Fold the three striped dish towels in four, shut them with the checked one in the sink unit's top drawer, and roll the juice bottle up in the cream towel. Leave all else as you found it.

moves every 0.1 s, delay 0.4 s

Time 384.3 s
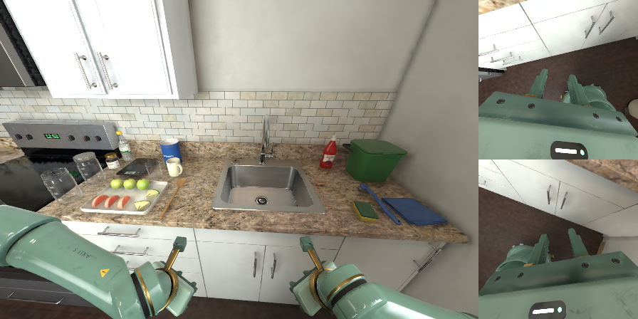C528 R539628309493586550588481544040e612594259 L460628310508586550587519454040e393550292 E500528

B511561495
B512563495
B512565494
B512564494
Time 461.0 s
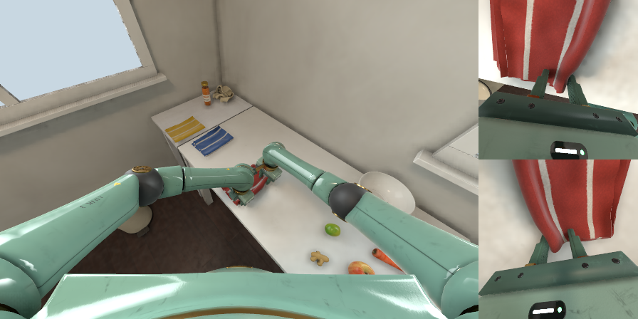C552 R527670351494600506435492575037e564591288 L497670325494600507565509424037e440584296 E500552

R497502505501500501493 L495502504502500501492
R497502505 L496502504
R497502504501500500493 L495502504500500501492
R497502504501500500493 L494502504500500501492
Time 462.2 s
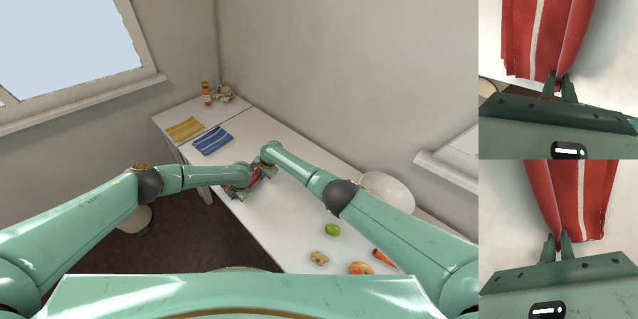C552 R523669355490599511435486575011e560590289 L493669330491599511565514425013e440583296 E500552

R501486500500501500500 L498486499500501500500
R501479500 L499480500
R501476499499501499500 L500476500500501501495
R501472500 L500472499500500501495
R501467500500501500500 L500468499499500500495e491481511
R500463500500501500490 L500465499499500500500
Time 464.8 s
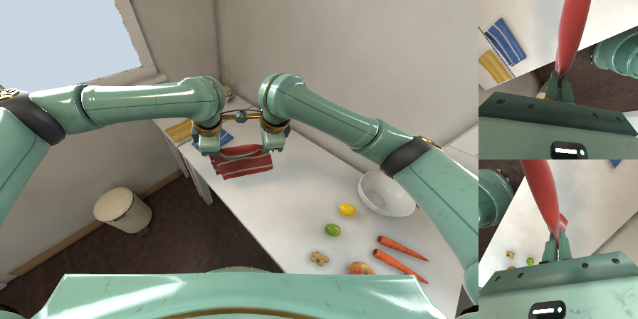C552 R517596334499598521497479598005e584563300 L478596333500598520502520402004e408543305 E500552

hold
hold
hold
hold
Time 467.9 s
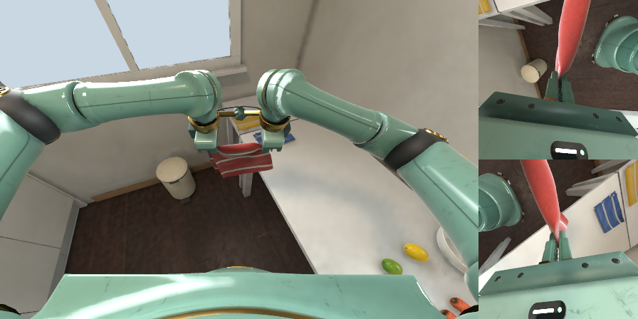C552 R517595333500598520501480598005e587561298 L477594333500598521499521402004e411542308 E500552

B483529578
B484528575
B485526571
B485525566
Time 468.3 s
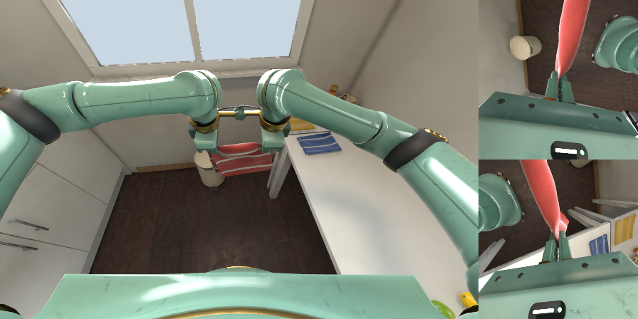C552 R517594333500598520501480598005e584561300 L478594333501598521499521402004e407542304 E500552

B487523560
B489520553
B491516544
B492513536
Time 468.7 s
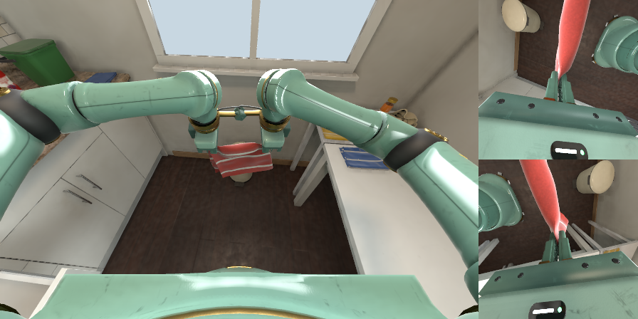C552 R517594333500598520501480598005e587561299 L478594333501598521499521402004e411542307 E500552

B494510527
L500499499 B496507518
hold
B501502505
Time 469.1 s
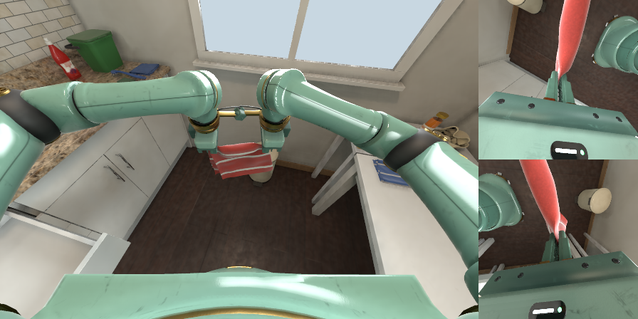C552 R517594333500598520501480598005e586561300 L478594333501598521499521402004e409542306 E500552

B502503509
B503504517
B505506526
R499499499 B506509534
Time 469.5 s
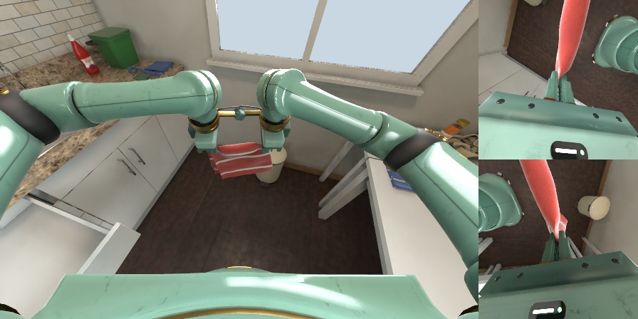C552 R517594333500598521501479598005e584561301 L478594333501598521499521402004e407542305 E500552

B507511542
B509512549
B510514556
B510516561
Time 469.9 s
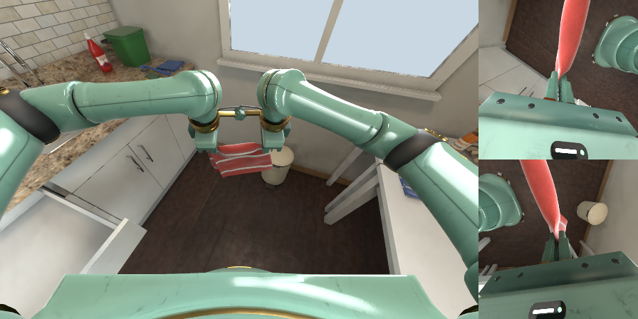C552 R517594333500598521501479598005e583561301 L477594333500598521499521402004e407542305 E500552

B511517567
B512518572
B513520576
B513521579
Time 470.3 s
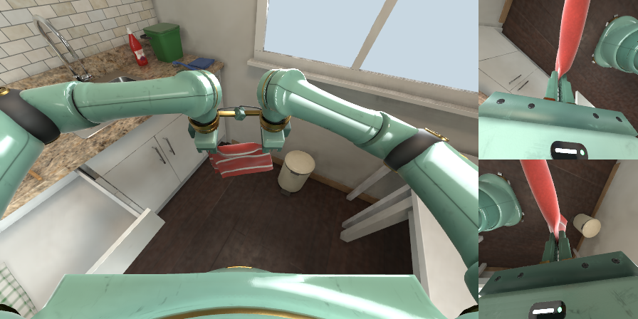C552 R517594333500598520501480598005e586561298 L477594333500598521499521402004e409542306 E500552

B513521582
B514521583
B514522584
B514522584
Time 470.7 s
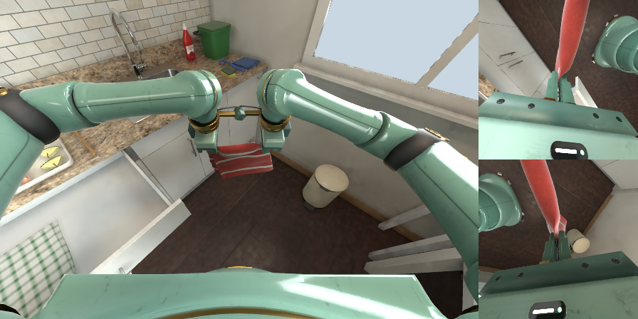C552 R517594333500598520501480598005e587561297 L477594333500598521499521402004e410542306 E500552

B514522583
B513521580
B513520578
B512519575
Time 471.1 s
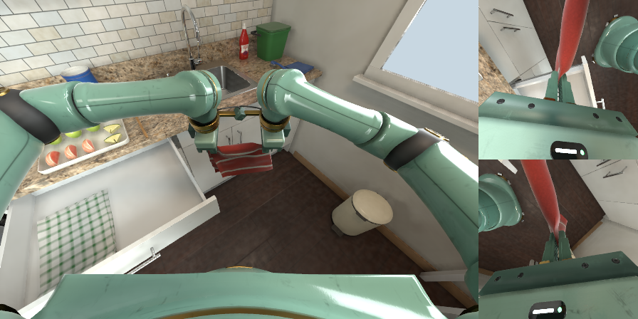C552 R517594333500598520501480598005e587561297 L477594333500598521499521402004e411542306 E500552

B511518569
B511517565
B510515559
B509514553
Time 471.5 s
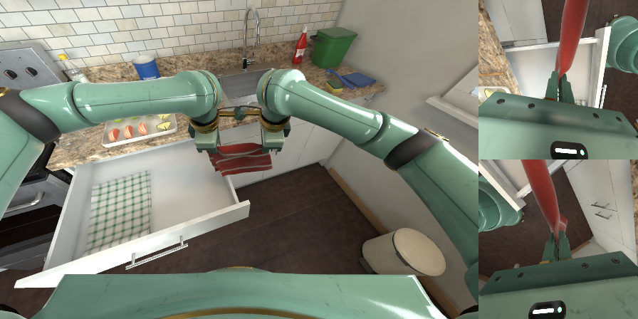C552 R517594333500598520501480598005e587561297 L477594333501598521499521402004e410542306 E500552

B508512546
B507510538
B506508531
B504506523
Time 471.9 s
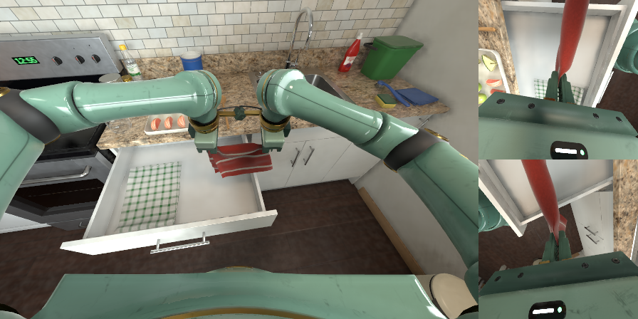C552 R517594333500598520501480598005e584561300 L478594333501598521499521402004e407542304 E500552

B502503514
B501501507
hold
hold
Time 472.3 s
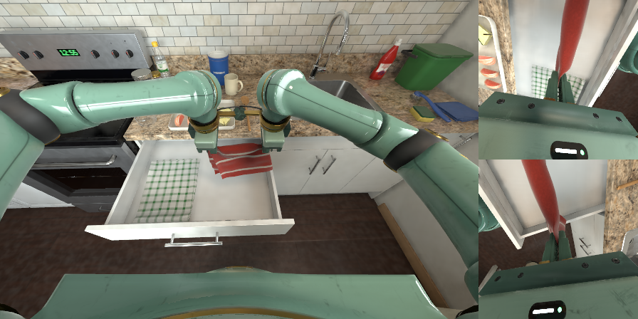C552 R517594333500598520501480598005e585561299 L477594333501598521499521402004e408542305 E500552

hold
hold
hold
hold
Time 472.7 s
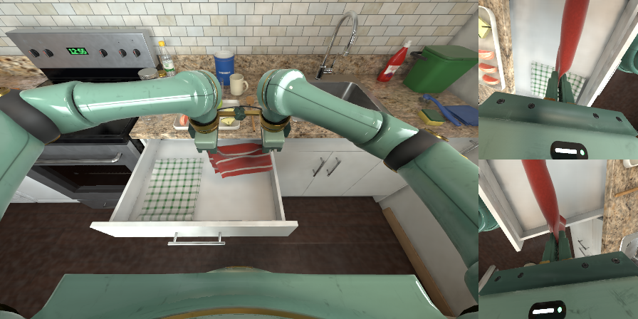C552 R517594333500598521501479598005e583561301 L477594333500598521499521402004e407542305 E500552

hold
hold
hold
R496512513 L496512512
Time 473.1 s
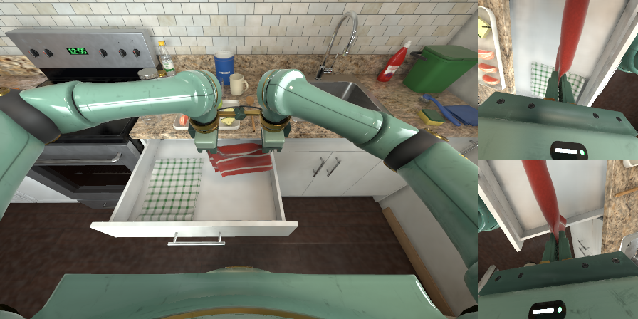C552 R517594333500598521501479598005e584561301 L477594333500598521499521402004e407542305 E500552

R491524526501499500500 L491524524501499500500
R488529533502499500500 L489529530502499500500
R489528532503499500500 L489528530503499500500
R491527529504499500500 L490527528
